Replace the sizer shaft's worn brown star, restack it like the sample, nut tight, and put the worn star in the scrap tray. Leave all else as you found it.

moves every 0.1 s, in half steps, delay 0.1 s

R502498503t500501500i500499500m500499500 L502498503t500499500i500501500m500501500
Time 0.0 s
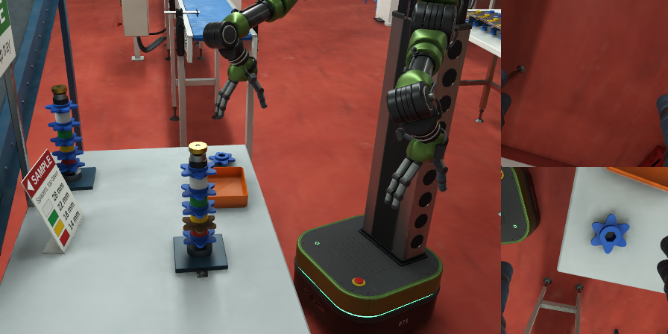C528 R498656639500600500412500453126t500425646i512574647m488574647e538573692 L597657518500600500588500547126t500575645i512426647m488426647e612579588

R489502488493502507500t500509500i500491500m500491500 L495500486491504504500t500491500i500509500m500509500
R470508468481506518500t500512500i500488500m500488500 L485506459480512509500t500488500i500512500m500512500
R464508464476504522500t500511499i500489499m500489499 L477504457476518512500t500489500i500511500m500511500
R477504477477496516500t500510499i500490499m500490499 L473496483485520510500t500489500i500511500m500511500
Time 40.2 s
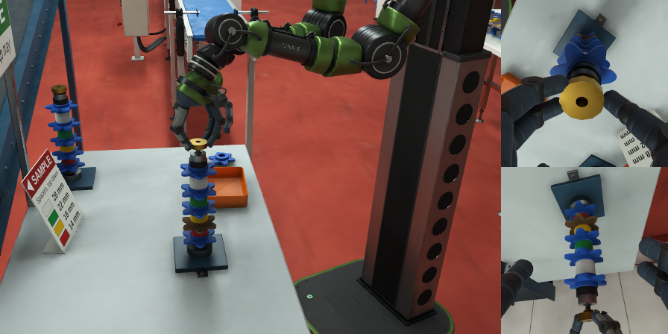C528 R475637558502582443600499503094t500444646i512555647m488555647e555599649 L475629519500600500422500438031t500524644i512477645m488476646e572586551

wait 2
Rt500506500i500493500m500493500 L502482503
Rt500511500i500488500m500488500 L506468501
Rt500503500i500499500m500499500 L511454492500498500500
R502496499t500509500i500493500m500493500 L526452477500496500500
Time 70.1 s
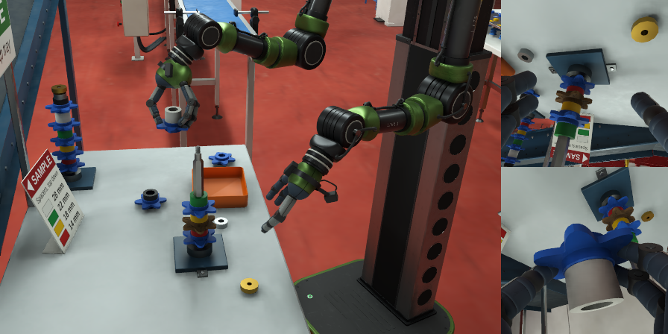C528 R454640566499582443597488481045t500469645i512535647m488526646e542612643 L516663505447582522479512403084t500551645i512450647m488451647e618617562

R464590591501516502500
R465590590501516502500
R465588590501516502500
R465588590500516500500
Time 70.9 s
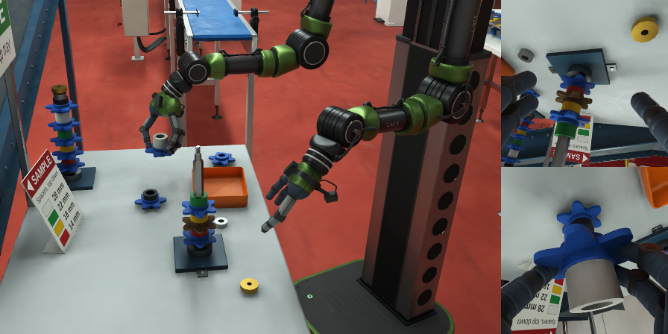C528 R442671596489582444592487464045t500469645i512535647m488526646e544614651 L516663505447582522479512403084t500551645i512450647m488451647e618617562

R483594546
R493588525
R496580512
R502564506
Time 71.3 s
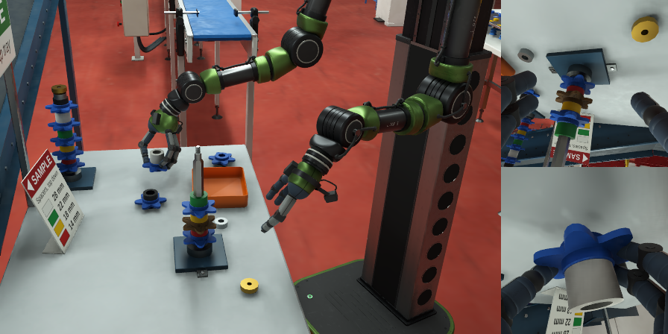C528 R438690605486582445591488459045t500469645i512535647m488526646e539612652 L515663505447582521479512403084t500551645i512450647m488451647e618617562

R501546502
R503526500
hold
hold
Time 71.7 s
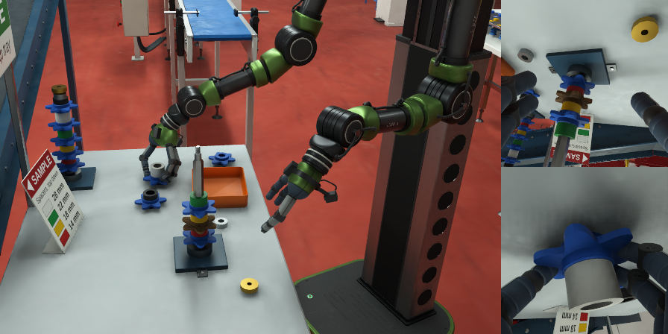C528 R437698605486582445591488459045t500469645i512535647m488526646e536611651 L515663505447582521479512403084t500551645i512450647m488451647e618617562

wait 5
R502496499
hold
hold
hold
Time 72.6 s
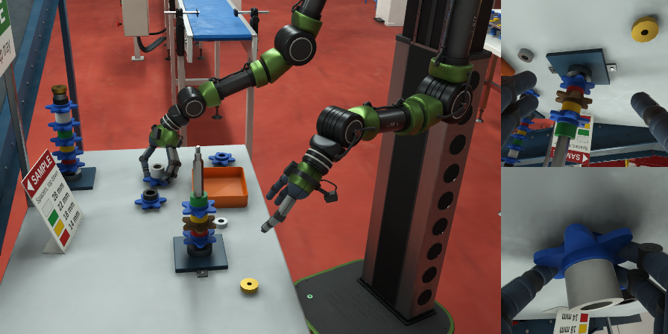C528 R437698605486582445591488459045t500469645i512535647m488526646e536611651 L515663505447582521479512403084t500551645i512450647m488451647e618617562

Rt500512498i500486498m500494498
Rt500504499i500495499m500498499
Rt500499500i500501500m500501500
Rt500498500i500502500m500502500
Rt500497500i500503500m500503500
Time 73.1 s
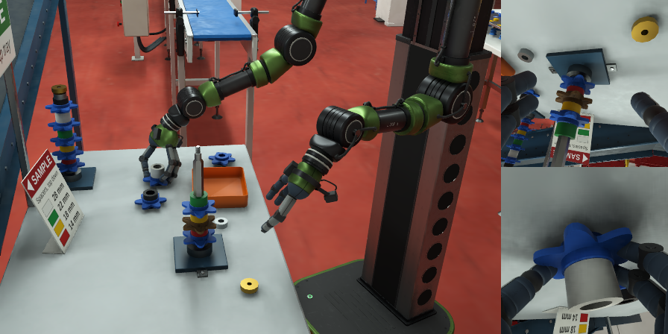C528 R437698605486582445591488459047t500467645i512536647m488527645e536611651 L515663505447582521479512403084t500551645i512450647m488451647e618617562

Rt500496500i500504500m500504500
Rt500488500i500512500m500516501
Rt500485500i500514500m500520501
Rt500488500i500509500
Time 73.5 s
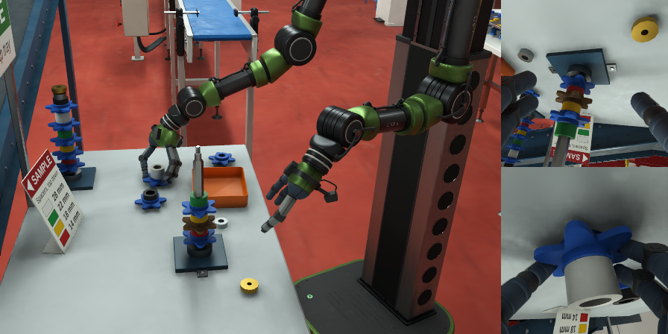C528 R437698605486582445591488459059t500461645i512541647m488533646e536611651 L516663505447582521479512403084t500551645i512450647m488451647e618617562

hold
hold
hold
R503496500m500501500
R503482500
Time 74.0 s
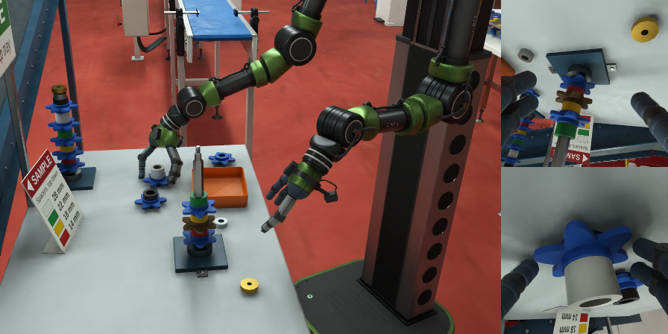C528 R437698605486582445591488459083t500450645i512550647m488549646e536611651 L516663505447582521479512403084t500551645i512450647m488451647e618617562

R503462500
R501436502
R502416499
R510400486500498500500
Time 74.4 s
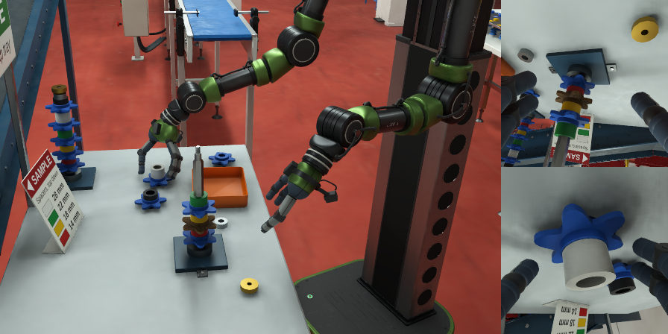C528 R437692605486582445590488459083t500450645i512550647m488549647e539612651 L515663505447582522479512403084t500551645i512450647m488451647e618617562

R519396467500494500500
R534416440500488500500
R545440415500482500500
R555460401500478500500
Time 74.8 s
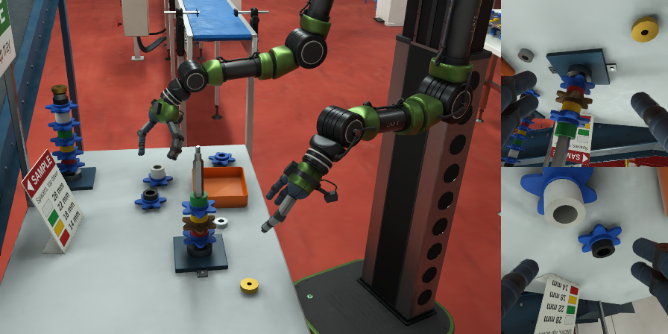C528 R440675600487582445592489462083t500450645i512550647m488549647e544614652 L516663505447582521479512403084t500551645i512450647m488451647e618617562

R558466394499476498500
R558468391497476500500
R557468392497476500500
R557470392500476500500
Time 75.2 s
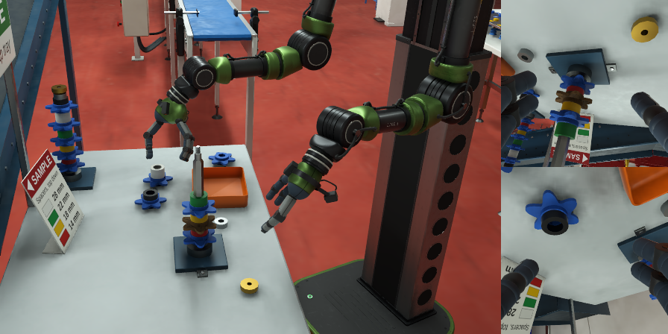C528 R450669582495583444596488475083t500450645i512550647m488549647e546614649 L516663505447582521479512403084t500551645i512450647m488451647e618617562

R558470394500476500500
R559470393500476500500
R558470391499478498500
R557474392499478498500
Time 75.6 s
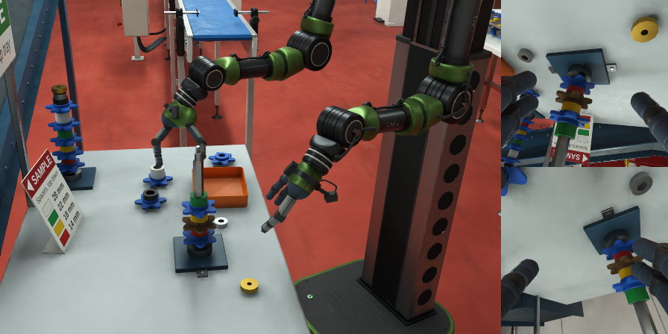C528 R460664562503583444599489489083t500450645i512550647m488549647e545613644 L516663505447582521479512403084t500551645i512450647m488451647e618617562

R551478394497478500500
R542488400498484501500
R533498404
R526510408500496500500
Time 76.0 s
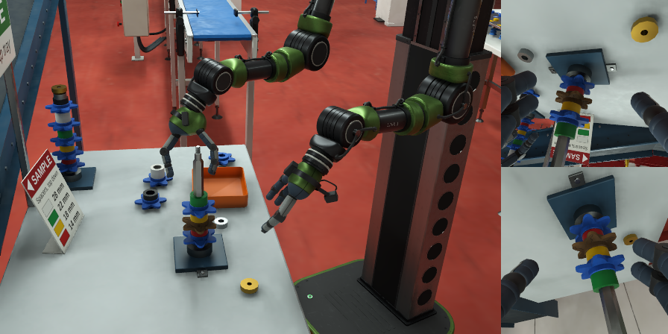C528 R469660543510582444599488501083t500450645i512550647m488549647e542611636 L516663505447582521479512403084t500551645i512450647m488451647e618617562

R521516412
R517522423
R513524435
R510528452
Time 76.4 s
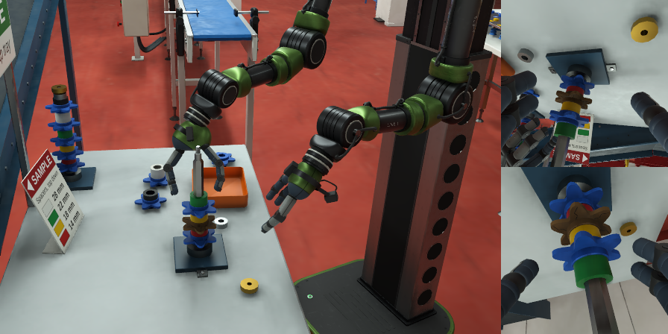C528 R473663527512582445599488503083t500450645i512550647m488549647e539606625 L516663505447582521479512403084t500551645i512450647m488451647e618617562

R508526465
R505518482
hold
hold
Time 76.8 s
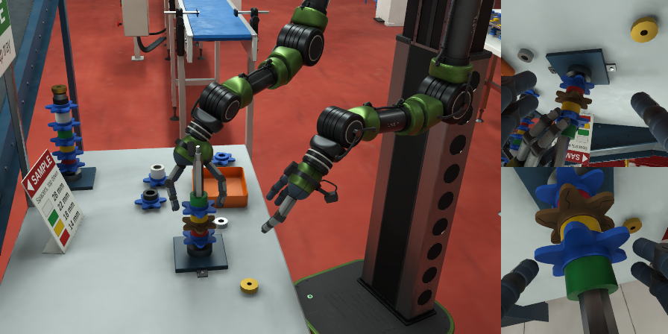C528 R474668519512582445599488503083t500450645i512550647m488549647e536602619 L516663505447582522479512403084t500551645i512450647m488451647e618617562

hold
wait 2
R500500503
hold
R501498504
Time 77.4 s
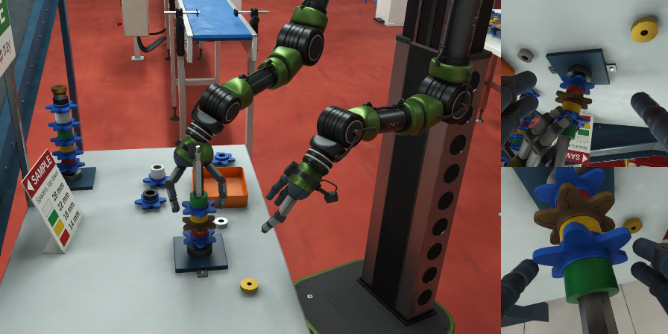C528 R474668519511582445599488503083t500450645i512550647m488549647e536602619 L516663505447582522479512403084t500551645i512450647m488451647e618617562

hold
hold
hold
Rt500505500i500496500m500496500
Rt500513500i500489500m500488500
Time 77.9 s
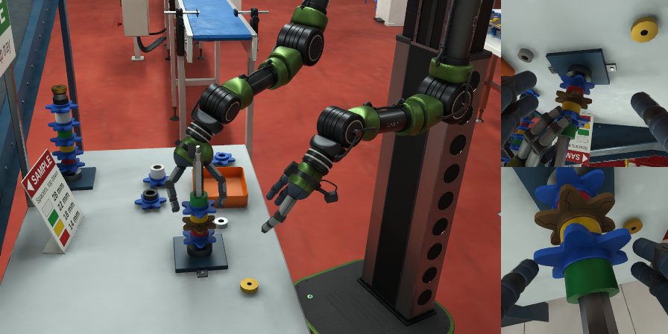C528 R474668520511582444599488503082t500450645i512549647m488549647e536602619 L516663505447582522479512403084t500551645i512450647m488451647e618617562

Ri500488500m500488500
Rt500512500i500488500m500488500
Rt500512500i500488500m500488500
Rt500512500i500488500m500488500
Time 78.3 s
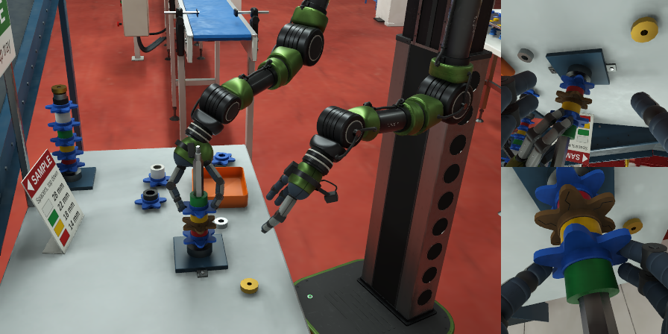C528 R474668520511582445599488503055t500464645i512537647m488536647e536602619 L516663505447582522479512403084t500551645i512450647m488451647e618617562

Rt500502500i500498500m500499500
Rt500507498i500493498m500498499
Rt500513496i500487497m500494498
Rt500516496i500485497m500491498
Rt500517496i500483497m500490498
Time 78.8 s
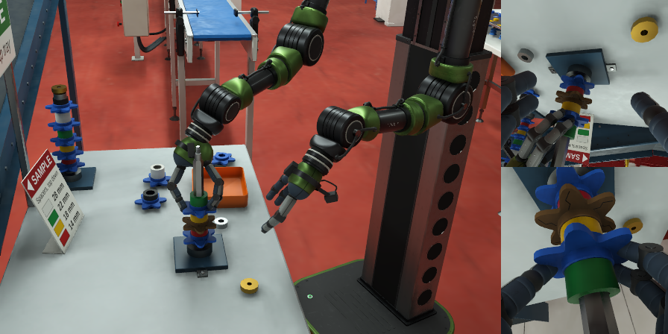C528 R474668519511582444599488503047t500468645i512535647m488528646e536602619 L516663505447582522479512403084t500551645i512450647m488451647e618617562

R502486503i500482496
R502474503m500492498
R502450503
R502432503
